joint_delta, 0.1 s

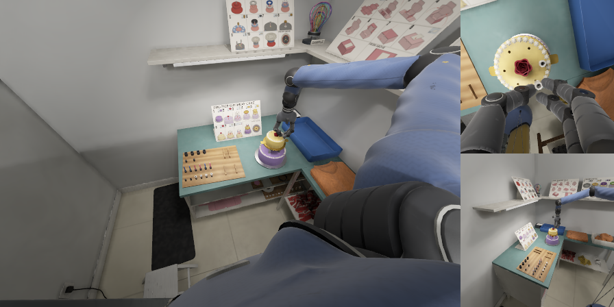R joints 114 73 -131 95 -75 0 -124, 644 -716 269, -2 -10 -99, -58 -81 9, 3, tips 0 -13 176, 15 17 178, -15 8 177. Torso joints 917. Base. Camera 126 -49 913, 60 -32 -73, -48 -88 0

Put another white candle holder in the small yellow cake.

R496497499501501497505497t500503499i500496499m500501500 B500500500
